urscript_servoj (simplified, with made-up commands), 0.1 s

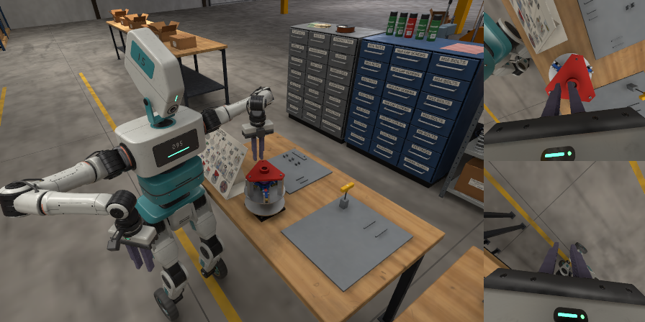R joints 129 66 -121 113 -75 89 -77, 399 -328 1028, 0 0 -100, -86 -50 0, 30. L joints 123 78 -95 132 -66 105 -149, 296 307 1082, 0 -1 -100, 44 90 -1, 19. Torso joints 384. Base. Camera 1042 -475 1789, -61 56 -56, 70 72 -5
right: servoj([2.2457, 1.1550, -2.1180, 1.9783, -1.3036, 1.5477, -1.3512])
right: rq_move(195)
left: servoj([2.1528, 1.3555, -1.6662, 2.2954, -1.1511, 1.8287, -2.6029])
left: rq_move(218)
set_torso([0.384])
set_base([0.000, 0.000, 0.0000])

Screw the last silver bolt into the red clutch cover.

right: servoj([2.2459, 1.1544, -2.1180, 1.9792, -1.3042, 1.5480, -1.3497])
left: servoj([2.1278, 1.5041, -1.6729, 2.2881, -1.2305, 1.8822, -2.4173])
set_base([0.000, 0.000, -0.0005])
